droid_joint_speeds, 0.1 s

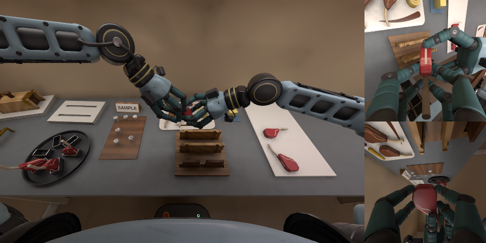R joints 93 62 -89 128 112 -39 -114, 408 -20 219, 14 81 -57, -99 16 -3, 37, tips 19 -28 131, 19 26 131, -19 29 131, -19 -27 131. L joints -42 141 56 114 -29 52 -52, 381 14 247, -11 -56 -82, -14 -81 58, 18, tips 19 18 131, 19 -17 131, -19 -7 131, -19 5 131. Torso joints 717. Base. Head 0 52. Camera 129 0 530, 62 0 -79, 0 -100 0

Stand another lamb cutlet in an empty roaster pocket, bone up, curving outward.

[0.00, 0.00, 0.00, 0.00, 0.00, 0.00, 0.00, 0.64, 0.000, -0.027, 0.005, 0.000, 0.033, 0.006, 0.000, 0.038, 0.005, 0.000, -0.033, 0.005, 0.00, 0.00, 0.00, 0.00, 0.00, 0.00, 0.00, 0.99, 0.000, 0.000, 0.000, 0.000, 0.000, 0.000, 0.000, 0.000, 0.000, 0.000, 0.000, 0.000, 0.000, 0.000, 0.000, 0.00, 0.00, 0.00]
